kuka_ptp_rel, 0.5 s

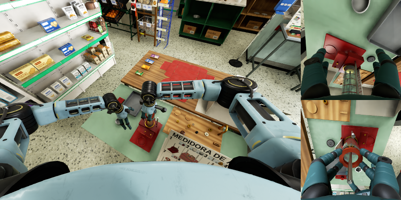R joints 74 19 -97 101 -108 82 109, 385 -2 249, 0 0 -100, -91 41 0, 38, tips 19 -27 131, 19 27 131, -19 28 131, -19 -27 131. L joints 61 49 -97 104 -108 55 54, 397 138 160, -2 -26 -97, 100 -6 0, 112, tips 19 66 131, 19 -66 131, -19 -66 131, -19 66 131. Torso joints 874. Base. Camera 125 -1 801, 55 -1 -84, -2 -100 0

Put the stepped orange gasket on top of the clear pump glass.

R: PTP_REL {A1 -1.24, A2 0.04, A3 -1.04, A4 -1.00, A5 -1.34, A6 -1.41, A7 -0.47}
R: GRIP(23.2)
